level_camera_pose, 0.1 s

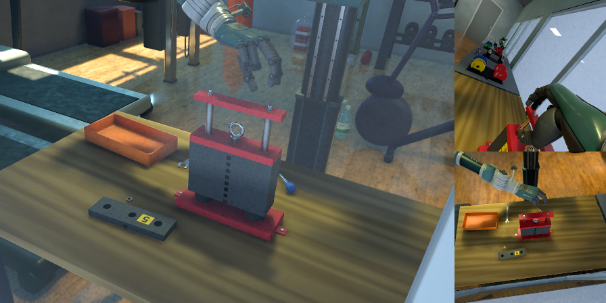R 96 289 809, 34 87 -35, 56 -49 -67, 46, tips 15 16 125, 24 77 125, 6 77 125, -10 40 66, -21 39 59. Base. Camera 1395, 4 49 87, 100 -7 0
R524572452534587465556451433046t500500500i500500500m500500500r500500500l500500500 B500500500

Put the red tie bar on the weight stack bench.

R521570449526588460542452423047m500501500
